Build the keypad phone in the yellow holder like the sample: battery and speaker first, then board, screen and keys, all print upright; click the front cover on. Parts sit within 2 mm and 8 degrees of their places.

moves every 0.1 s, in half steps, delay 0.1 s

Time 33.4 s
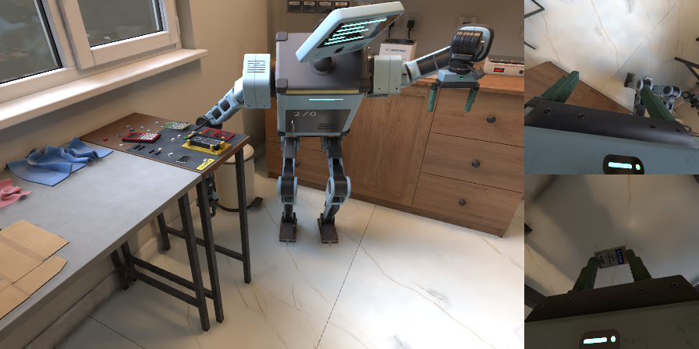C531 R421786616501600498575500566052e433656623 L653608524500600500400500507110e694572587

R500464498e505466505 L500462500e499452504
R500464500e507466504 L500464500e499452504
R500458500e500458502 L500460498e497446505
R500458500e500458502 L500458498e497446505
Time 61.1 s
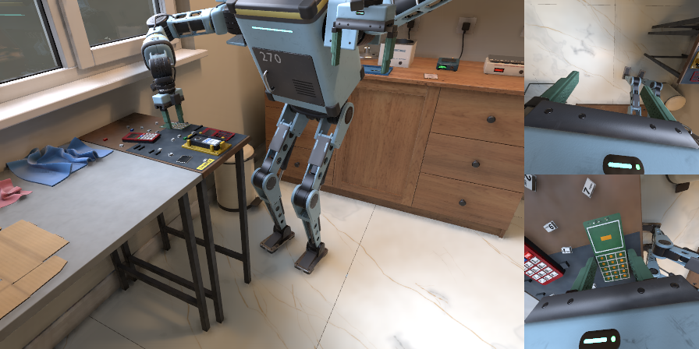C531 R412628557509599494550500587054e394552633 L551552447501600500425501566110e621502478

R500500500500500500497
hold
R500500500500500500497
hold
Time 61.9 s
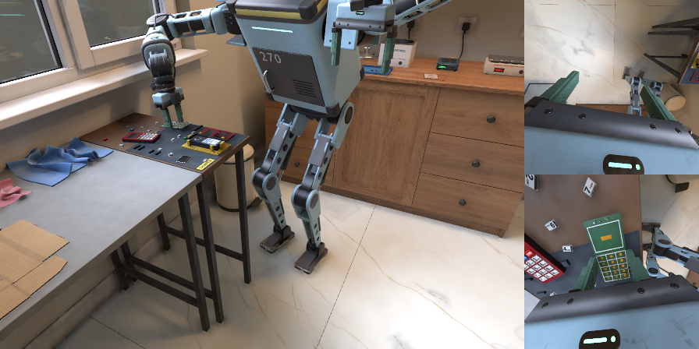C531 R413626557509599494550500587050e394552634 L551552447501600500425501566110e621502478

R539450451
R558458428503498503500e485492407
R573474412504498507500e489496373
R579488402504498507500e500504358
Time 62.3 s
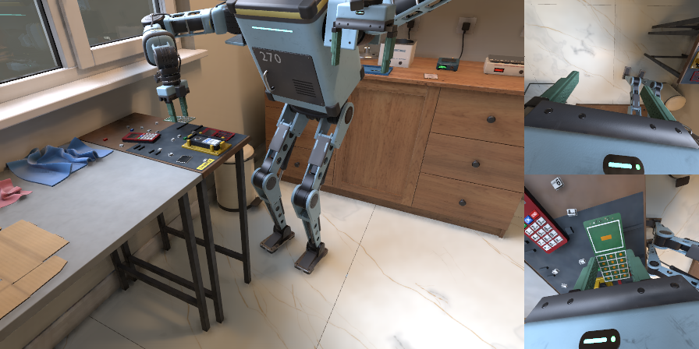C531 R422617545507600496549500587050e392550623 L551552447501600500425501566110e621502478

R581498402503498505500e512510359
R579500404503498505500
R578500408502498508500
R567502420
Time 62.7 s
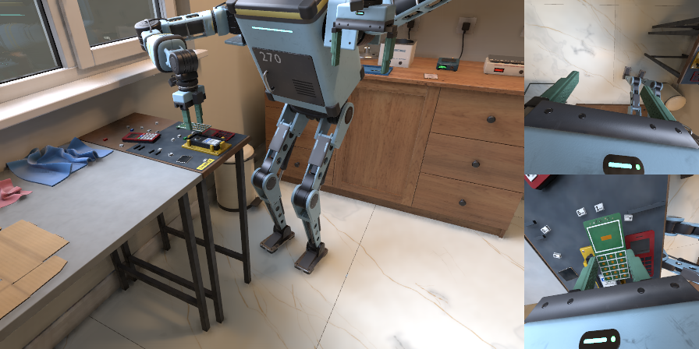C531 R439616524502600499548500588050e394552592 L551552447501600500425501566110e621502478

R550508438501500504500
R530514464
R515518484
R503516495
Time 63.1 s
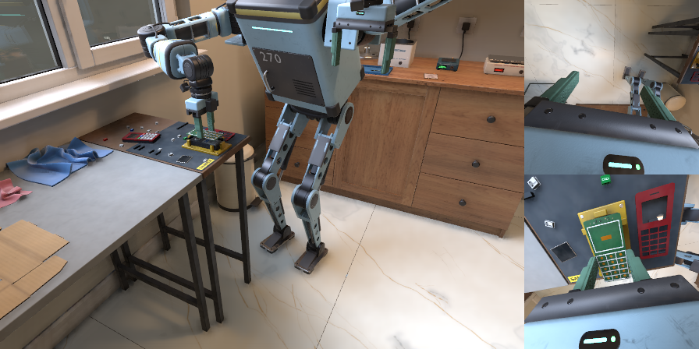C531 R449618513500600500548500588050e401554574 L551552447501600500425501566110e621502478

R500510500
R500504500
hold
hold
hold
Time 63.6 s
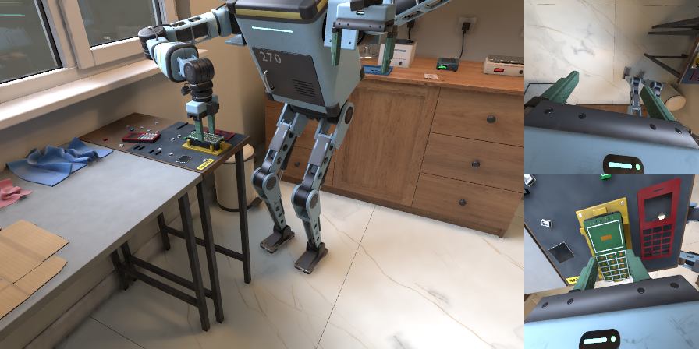C531 R449620513500600499548501588050e402555573 L551552447501600500425501566110e621502478

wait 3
R500504500500498500500
R500510500
R500510500
R500508500
hold
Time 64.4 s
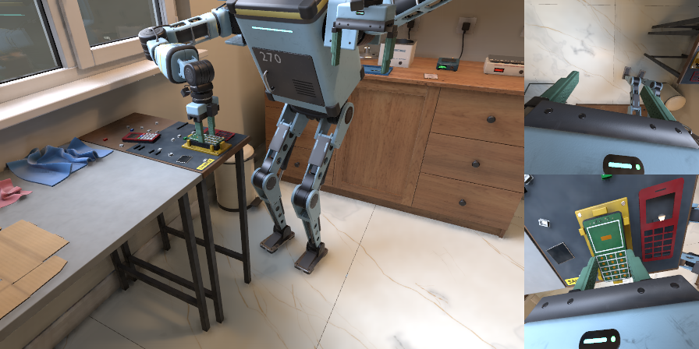C531 R449621513500600499547501588050e402556574 L551552447501600500425501566110e621502478

R500504500
hold
hold
R500502500500500500508
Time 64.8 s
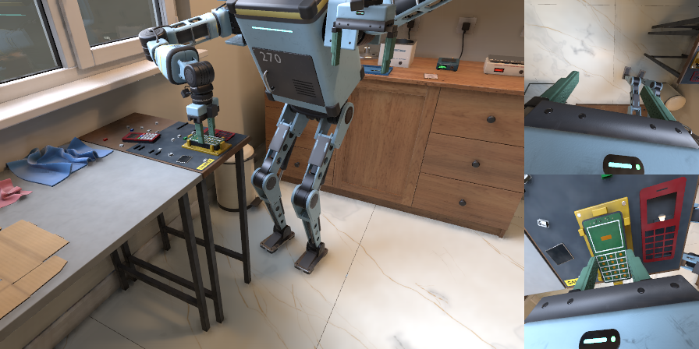C531 R449622513500600499548501588050e402557574 L551552447501600500425501566110e621502478

hold
hold
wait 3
R500488500
R494478493
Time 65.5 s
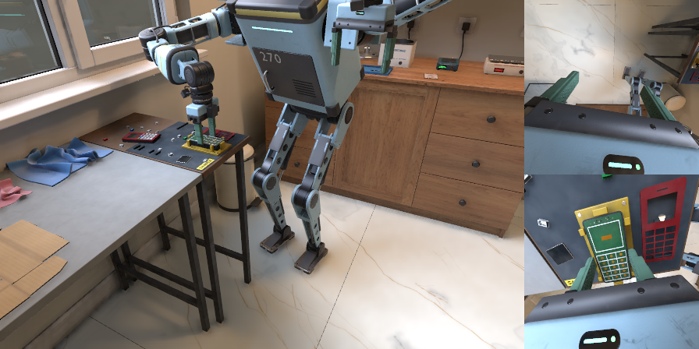C531 R449622513500600499547501588058e402557573 L551552447501600500425501566110e621502478

R476476469500494500500
R457484445500488500494
R442494424500484500500e517486469
R436504415500482500500e523492461
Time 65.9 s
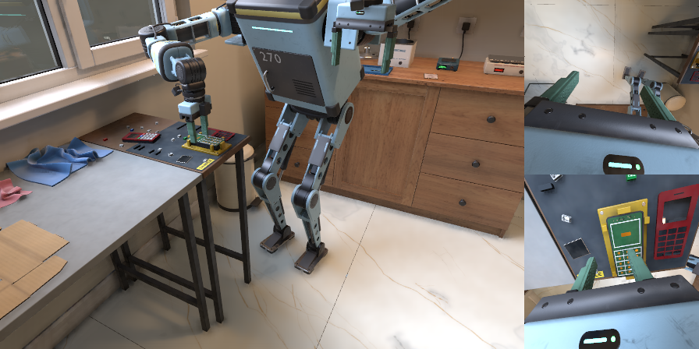C531 R443618505500600500542500591052e403554571 L551552447501600500425501566110e621502478

R448522433498484500500
R467536459498488500500
R483536480499492502500
R492526494
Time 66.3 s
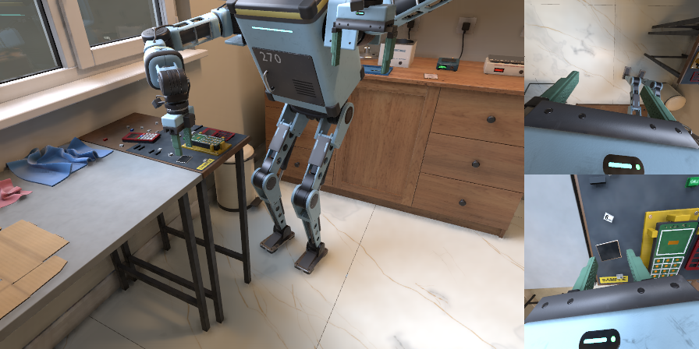C531 R433623492500600499533500595052e407555565 L551552447501600500425501566110e621502478

R498516499
R500510500500500500500
hold
R500502500
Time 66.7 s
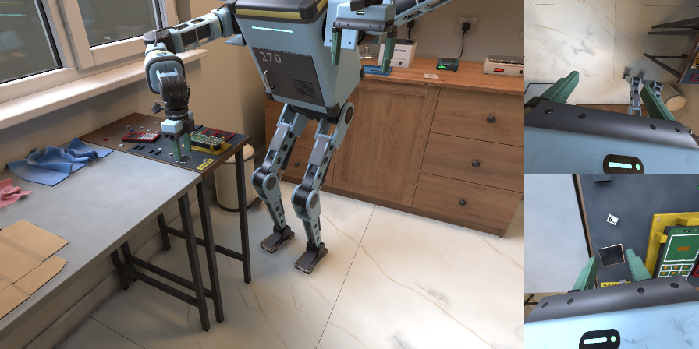C531 R433626491500600500532501595052e409557564 L551552447501600500425501566110e621502478

hold
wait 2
R502508500
R502514500
R502516500
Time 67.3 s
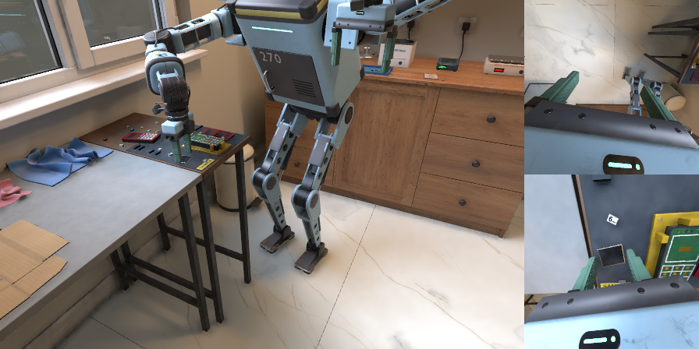C531 R433627491500600499532501595052e409557564 L551552447501600500425501566110e621502478

R500510500
hold
hold
R500500498
hold
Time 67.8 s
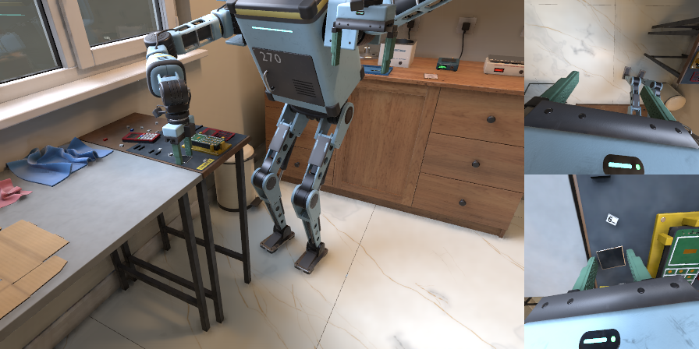C531 R433629491500600500532501595052e409559563 L551552447501600500425501566110e621502478

hold
R500500502500500500497
R500500502500500500496
R500500500
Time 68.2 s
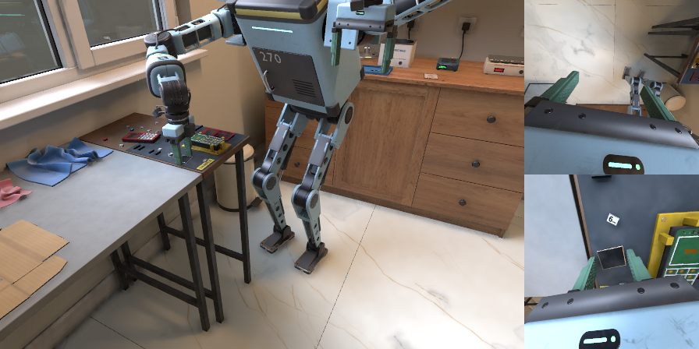C531 R433629491500600499532501595051e409559563 L551552447501600500425501566110e621502478

R500500498500500500497
hold
R500500500500500500497
hold
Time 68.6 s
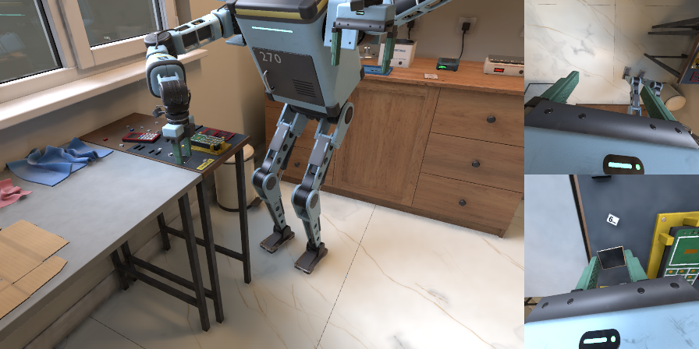C531 R433629491500600500532501595045e409559563 L551552447501600500425501566110e621502478

hold
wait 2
R500486500
R501470504
R507450519500506500500
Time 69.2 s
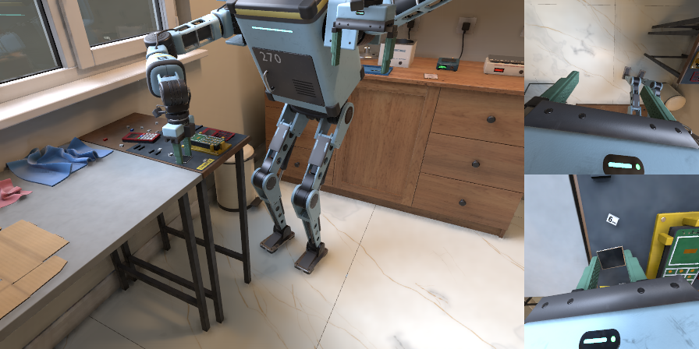C531 R433628491500600500532501595044e409558563 L551552447501600500425501566110e621502478

R512442540500512500500
R522456571500516500500
R530480596500520498500
R530496594501518498500
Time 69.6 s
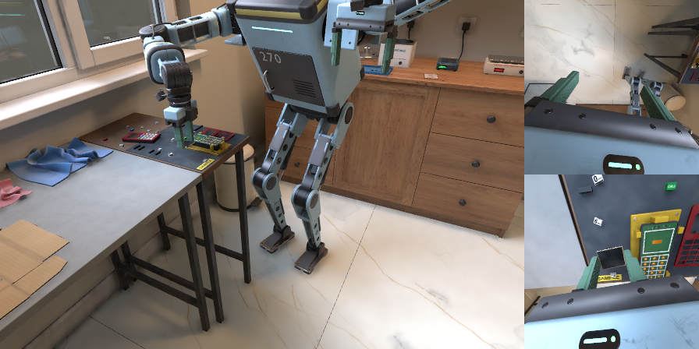C531 R436618500499600499539501592044e404553570 L551552447501600500425500566110e621502478

R523502575502512500500
R515510546502506500500
R508514523e495500512
R504512509
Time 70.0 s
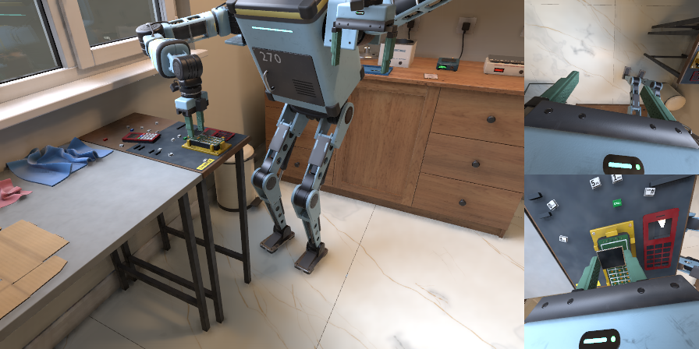C531 R440618516500600499547501588044e398554580 L551552447501600500425500566110e621502478

R501508504
R500504500500502500500
R500502500
R500500500500500500500
